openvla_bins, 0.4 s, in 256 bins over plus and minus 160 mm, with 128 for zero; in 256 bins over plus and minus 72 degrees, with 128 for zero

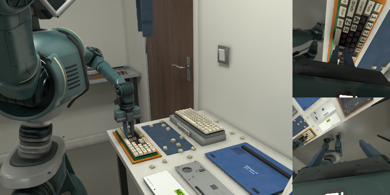R -3 -147 584, 6 95 32, 10 31 -94, 110. L -77 163 1250, 6 95 32, 93 -17 33, 17. Base. Camera 599, -6 -95 -32

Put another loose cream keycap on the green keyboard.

128 128 128 128 128 128 255 128 130 129 128 129 128 20 128 128 128
